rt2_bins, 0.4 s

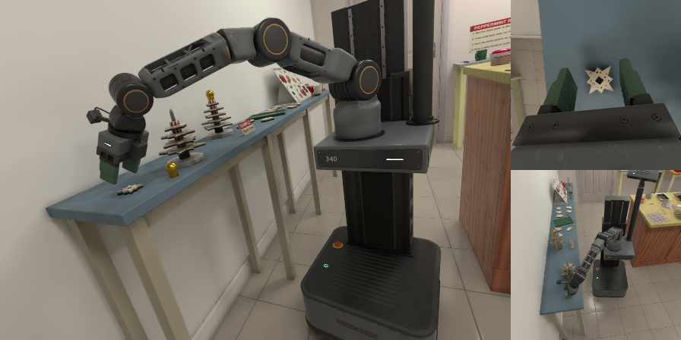R 643 -379 914, 19 -51 -84, -93 -36 0, 58. Base. Camera 896 237 1042, -73 -60 -32, -57 80 -20

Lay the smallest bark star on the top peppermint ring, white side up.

0 128 128 127 127 128 127 98 128 128 128
